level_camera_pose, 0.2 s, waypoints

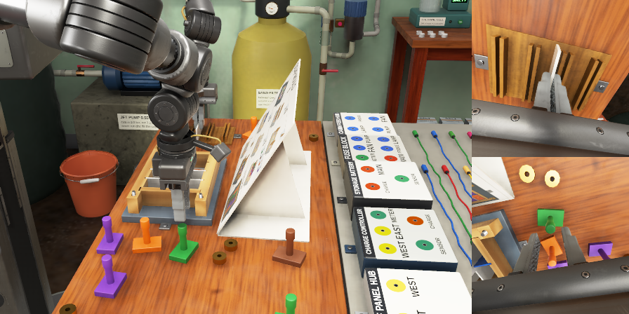R -110 517 800, 0 100 0, -10 0 -100, 34. L -118 581 1355, 0 100 0, -100 0 10, 3. Base. Camera 624, -1 45 89, 100 2 0
R472629450500600500490500400034 L470645589500600500400500510003 B500500500

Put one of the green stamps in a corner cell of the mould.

L470638589500600500400500508000
